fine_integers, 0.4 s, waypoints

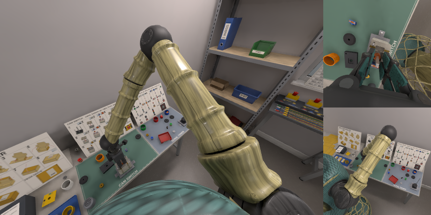R 488 108 127, 0 0 -100, -93 -36 0, 23. Base. Camera 129 -30 837, 70 -27 -66, -36 -93 0
48777,10794,12714,-25894,17773,98,2283,0,0,0

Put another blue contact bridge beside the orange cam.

48786,10793,12021,-25894,17770,99,1352,8,1,0
